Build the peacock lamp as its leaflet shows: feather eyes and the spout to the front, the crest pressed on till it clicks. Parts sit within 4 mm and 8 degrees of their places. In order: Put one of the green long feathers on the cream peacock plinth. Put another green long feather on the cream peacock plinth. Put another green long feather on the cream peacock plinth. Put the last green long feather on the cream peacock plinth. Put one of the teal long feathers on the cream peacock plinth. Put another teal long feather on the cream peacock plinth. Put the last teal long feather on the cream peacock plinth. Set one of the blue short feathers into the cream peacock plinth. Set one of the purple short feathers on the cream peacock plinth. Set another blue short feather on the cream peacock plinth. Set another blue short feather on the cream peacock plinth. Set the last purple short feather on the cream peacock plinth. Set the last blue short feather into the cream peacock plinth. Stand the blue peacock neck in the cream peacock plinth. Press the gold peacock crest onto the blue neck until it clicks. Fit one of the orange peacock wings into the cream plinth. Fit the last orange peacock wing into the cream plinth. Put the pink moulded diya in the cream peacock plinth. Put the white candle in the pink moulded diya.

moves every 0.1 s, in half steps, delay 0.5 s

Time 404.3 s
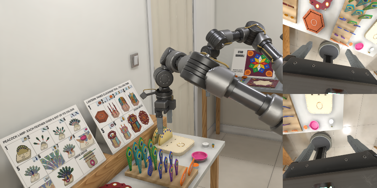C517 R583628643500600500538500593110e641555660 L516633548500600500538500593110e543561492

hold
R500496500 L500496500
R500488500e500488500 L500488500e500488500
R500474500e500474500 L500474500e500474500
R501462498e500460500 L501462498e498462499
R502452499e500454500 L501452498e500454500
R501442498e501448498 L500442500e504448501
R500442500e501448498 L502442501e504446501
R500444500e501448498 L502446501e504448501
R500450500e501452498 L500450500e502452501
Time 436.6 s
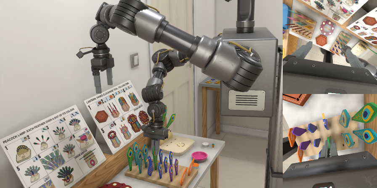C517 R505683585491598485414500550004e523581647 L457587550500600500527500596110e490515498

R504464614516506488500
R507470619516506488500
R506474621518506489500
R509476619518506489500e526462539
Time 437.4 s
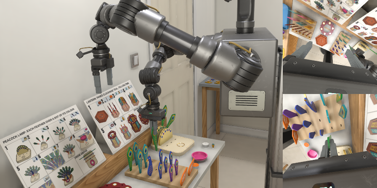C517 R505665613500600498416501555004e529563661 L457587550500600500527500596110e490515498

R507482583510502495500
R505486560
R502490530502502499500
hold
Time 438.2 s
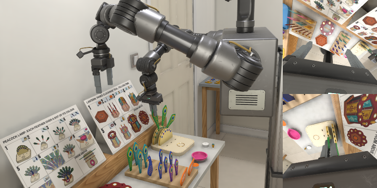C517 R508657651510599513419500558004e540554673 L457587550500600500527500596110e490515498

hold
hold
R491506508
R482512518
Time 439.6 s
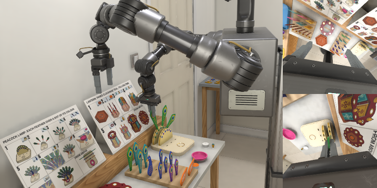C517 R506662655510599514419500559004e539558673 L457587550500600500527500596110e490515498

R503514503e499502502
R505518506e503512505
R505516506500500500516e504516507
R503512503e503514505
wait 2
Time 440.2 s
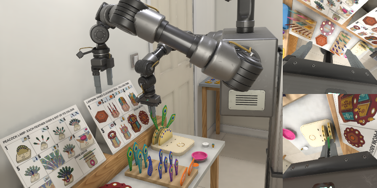C517 R506663655510598514419500559004e539558673 L457588550500600500527500596110e490515498

hold
hold
hold
hold
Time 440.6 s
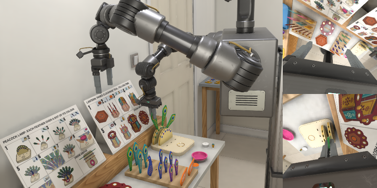C517 R507665656510599514419500559011e540560673 L457587550500600500527500596110e490515498

R497468495
R493438488
R482424468494498505500
R477440443487496509500
R467472415478496512500
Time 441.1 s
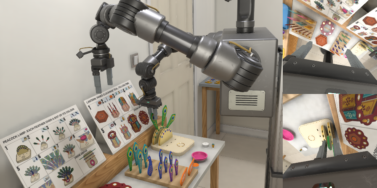C517 R507665656510599514419500559020e540560673 L457587550500600500527500596110e490515498

R460504396473496515500e488512490
R452526386470494518500
R448532385469494520500
R448538385467494520500
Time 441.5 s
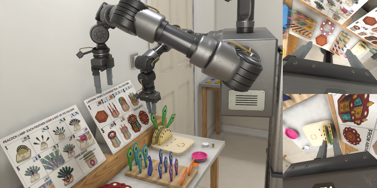C517 R504654650507599510418500558020e540553674 L457587550500600500527500596110e490515498

R449540389470496518500
R449542389472496519500e482558476
R449544391473496519500e478558469
R448542395473496519500
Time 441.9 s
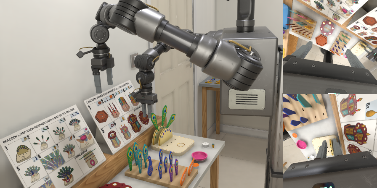C517 R495656629496600492416501555020e538558671 L457588550500600500527500596110e490515498

R450540402476496518500
R459534426481498513500
R472526446486498511500
R485514473
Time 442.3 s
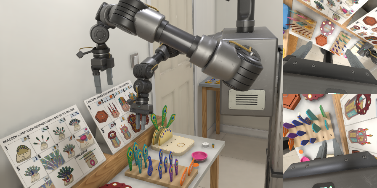C517 R485664608485595473415501552020e534569666 L457588550500600500527500596110e490515498

hold
hold
hold
hold
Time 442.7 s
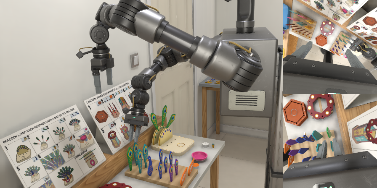C517 R477671592477589460413500550020e531579660 L457587550500600500527500596110e490515498

hold
hold
hold
R494518492
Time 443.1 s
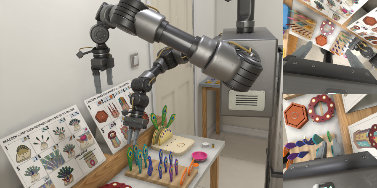C517 R477672591477588459413500550020e531581659 L457587550500600500527500596110e490515498

R490536485
R488548478
R488546478e489530467
R489540480e488522469
R492532485
R497518491
R499508498
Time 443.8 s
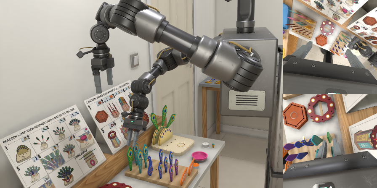C517 R475677589477588459413500550020e529585656 L457587550500600500527500596110e490515498

hold
R500500500500500500480
hold
hold
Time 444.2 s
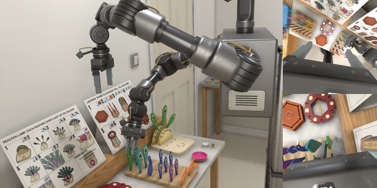C517 R473683586477588459413500550020e527589651 L457588550500600500527500596110e490515498

hold
hold
hold
R500476500
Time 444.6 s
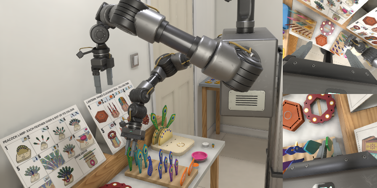C517 R473684586477588459413500550012e527589651 L457587550500600500527500596110e490515498

R504454501
R515440505507500496500
R530444513515502490500
R550454529524502482500
R563466550530502477500e487438500
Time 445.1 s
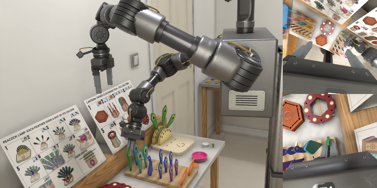C517 R473683586477588459413500550004e528588651 L457588550500600500527500596110e490515498

R562484566532502476500e488448497
R551498575532504476500e484460485
R535510579534504477500e481474473
R523512578534504477500
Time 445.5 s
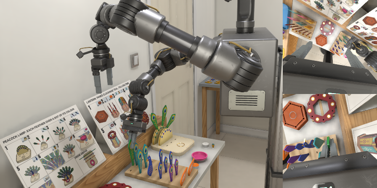C517 R478672588481593467414500551004e526579654 L457587550500600500527500596110e490515498

R514514573534504477500
R511516568534504477500
R508516565536502477500
R507516562535502479500
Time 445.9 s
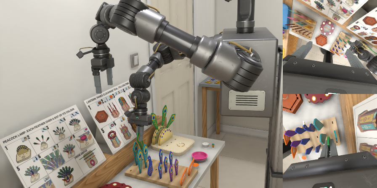C517 R488671602495599488415502553004e524571652 L457587550500600500527500596110e490515498

R508518559535502479500
R511520555535504479500
R511520549535504481500
R510520545532502482500
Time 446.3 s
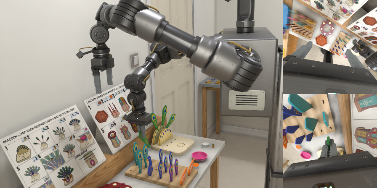C517 R491673615510599510417503555004e519570643 L457588550500600500527500596110e490515498

R506516535525502486500
R505510524517500491500
R502504513510500495500
hold
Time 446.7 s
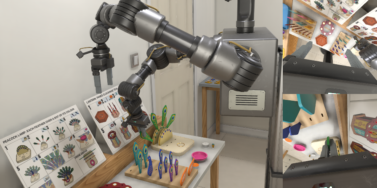C517 R493678627525591534419501558004e515575630 L457587550500600500527500596110e490515498

hold
hold
hold
hold
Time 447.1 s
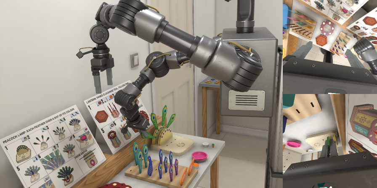C517 R493679632531585542419500558004e515582620 L457587550500600500527500596110e490515498

hold
R492502512
R487506523502500499500
R493508525
R503510520
R508508515
R507508510
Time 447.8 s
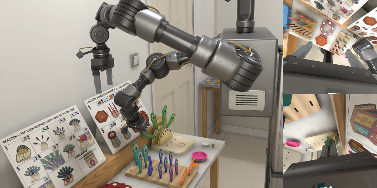C517 R493679632531585543419500559004e515582619 L457587550500600500527500596110e490515498

R505504506
hold
hold
hold
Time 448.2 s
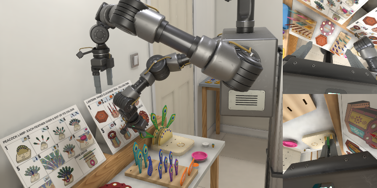C517 R492681636532584544419500559004e515584619 L457588550500600500527500596110e490515498

hold
R505502506
R509506513
R512510516
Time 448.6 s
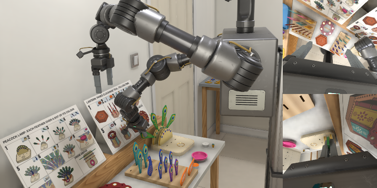C517 R493682637532584544419500559004e515585620 L457588550500600500527500596110e490515498

R511510514500502500516
R506506508
hold
hold
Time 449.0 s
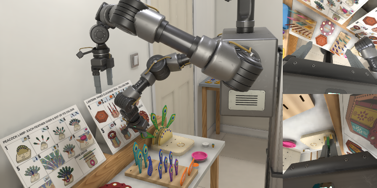C517 R494682638531584544419500559004e516585621 L457587550500600500527500596110e490515498

hold
hold
hold
R491474487
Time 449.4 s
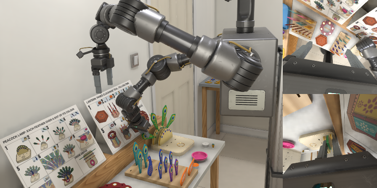C517 R495684640532584543419500559020e516585623 L457587550500600500527500596110e490515498

R481448472
R475432449494498505500e485436495
R480438432488496507500e487426502
R487450411480494511500e491422510
R496466394477492514500
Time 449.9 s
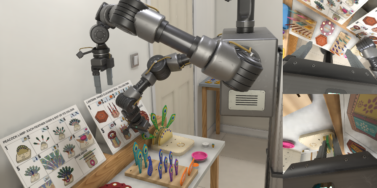C517 R494681639532584543419500559020e516585623 L457588550500600500527500596110e490515498

R503480382475492514500
R505486383477494514500
R505494383477494514500
R505500391477494514500
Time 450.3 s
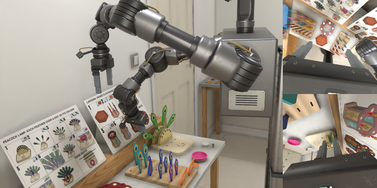C517 R490671627527588538418500557020e513571622 L457587550500600500527500596110e490515498

R506506414480494513500
R506508437485496510500e500504500
R505508468e499498496
Re499498496
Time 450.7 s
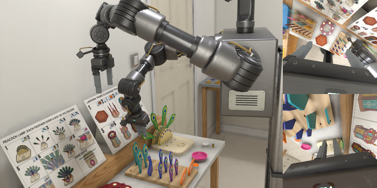C517 R491668602515596523415500552020e513566623 L457587550500600500527500596110e490515498

R501500498
hold
hold
hold
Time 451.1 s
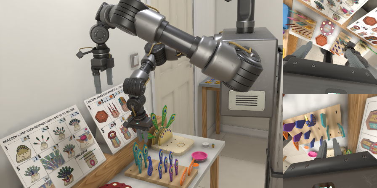C517 R492669591509598516414500550020e513567623 L457587550500600500527500596110e490515498

hold
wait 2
R503522505
R504542507
R505556510
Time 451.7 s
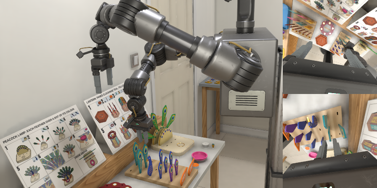C517 R492669591509598515414500550020e513567622 L457587550500600500527500596110e490515498

R504552507
R504546507
R505538506499498502500
R503522503
R502510501
hold
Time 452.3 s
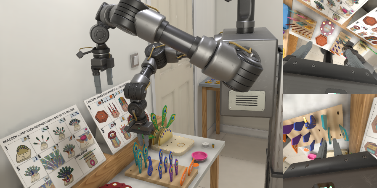C517 R493677592509598515414500550020e513573622 L457587550500600500527500596110e490515498

R500500500500502500480
hold
hold
hold
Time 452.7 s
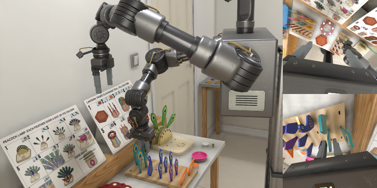C517 R493683593508598515413500550020e514577622 L457587550500600500527500596110e490515498

hold
hold
R500476500
R501452502
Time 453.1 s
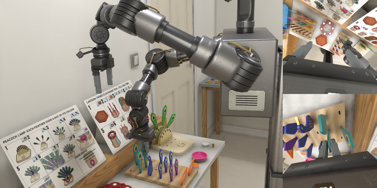C517 R493683593508598515414500550005e514577622 L457587550500600500527500596110e490515498

R509440519493500504500
R519446541487502509500e517454591
R531458572482502511500e540458633
R541470589479504515500e560468651
R546480599475504515500e583484664
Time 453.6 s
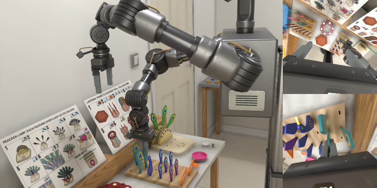C517 R493681593508599515414500550004e514574624 L457588550500600500527500596110e490515498

R548486600474504517500e604494664
R545486601472504517500e621494655
R547490597472504517500
R546490599472506517500
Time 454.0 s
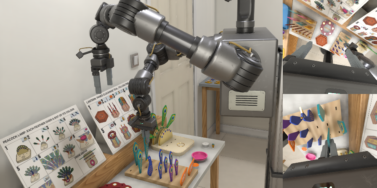C517 R498670605501600505414498551004e520566646 L457587550500600500527500596110e490515498

R548492600472506517500
R548490600472504517500
R550490598474504517500
R550486600477504514500
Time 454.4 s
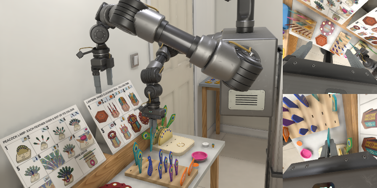C517 R506668622491599489416498554004e543565676 L457588550500600500527500596110e490515498

R550484600480504513500e627492535
R548484600485502510500
R550486600490502507500
R549490604
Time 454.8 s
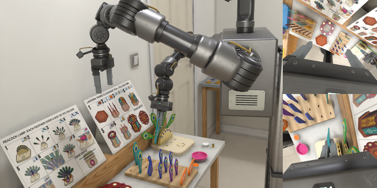C517 R515666641480594472418499557004e574567694 L457587550500600500527500596110e490515498

R546494607
R538504605
R531512599
R521518577
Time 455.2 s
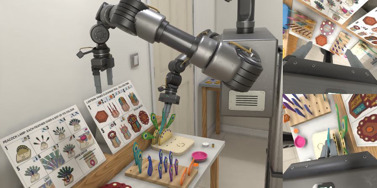C517 R525663660471587461419500559004e597566700 L457587550500600500527500596110e490515498

R513518556
R505512526
R501504511
hold
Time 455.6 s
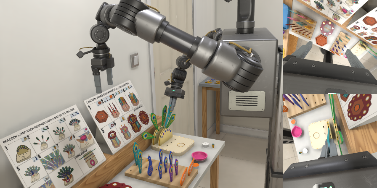C517 R534663683470586460419500559004e605566700 L457587550500600500527500596110e490515498

hold
hold
hold
hold
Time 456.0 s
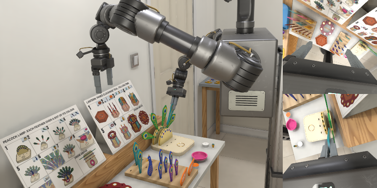C517 R536666691471587460419500559004e605566700 L457588550500600500527500596110e490515498

hold
R489504503
R478510504498498501500
R477514501
R485516495
R490514493
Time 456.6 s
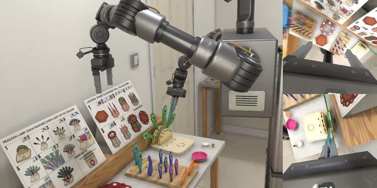C517 R536666691471587460419500559004e605566700 L457587550500600500527500596110e490515498

R494510492
hold
hold
hold
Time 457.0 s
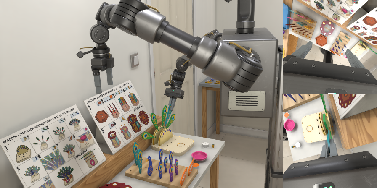C517 R532668691471586459419500558004e600568700 L457588550500600500527500596110e490515498

R497506495
R495512490
R493516488
R493514490500502500516
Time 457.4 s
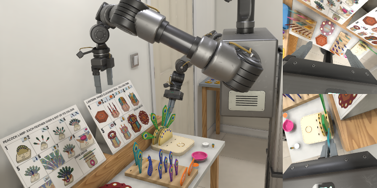C517 R531670690470586459419500558004e599568700 L457587550500600500527500596110e490515498

hold
hold
hold
hold
hold
